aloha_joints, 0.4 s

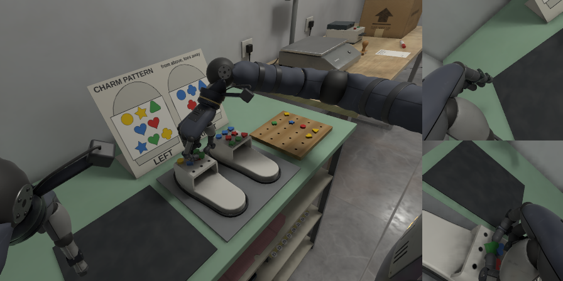R joints 83 19 -71 79 101 -73 -33, 552 34 103, 0 3 -100, 1 100 3, 9, tips 18 30 106, 18 63 108, 7 45 65, -10 42 58, -22 40 53. L joints 95 80 -72 119 79 -81 40, 482 357 174, 0 0 -100, -100 -2 0, 96, tips 15 12 123, 21 -103 125, 4 -106 126, -13 -107 121, -28 -104 102. Torso joints 597. Camera 158 303 491, 64 -50 -58, -67 -74 -10
[1.666, 1.393, -1.258, 2.072, 1.371, -1.421, 0.694, 1.00, 0.015, 0.012, 0.123, 0.021, -0.103, 0.125, 0.004, -0.106, 0.126, -0.013, -0.107, 0.121, -0.028, -0.104, 0.102, 1.453, 0.338, -1.231, 1.371, 1.762, -1.271, -0.578, 0.09, 0.018, 0.030, 0.106, 0.018, 0.063, 0.108, 0.007, 0.045, 0.065, -0.010, 0.042, 0.058, -0.022, 0.040, 0.053, 0.597]

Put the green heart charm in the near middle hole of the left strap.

[1.665, 1.393, -1.258, 2.072, 1.371, -1.420, 0.693, 1.00, 0.015, 0.012, 0.123, 0.021, -0.105, 0.125, 0.004, -0.107, 0.126, -0.013, -0.107, 0.121, -0.028, -0.104, 0.102, 1.462, 0.327, -1.257, 1.363, 1.770, -1.246, -0.578, 0.05, 0.017, 0.031, 0.105, 0.019, 0.059, 0.106, 0.007, 0.045, 0.065, -0.010, 0.041, 0.059, -0.021, 0.040, 0.054, 0.597]
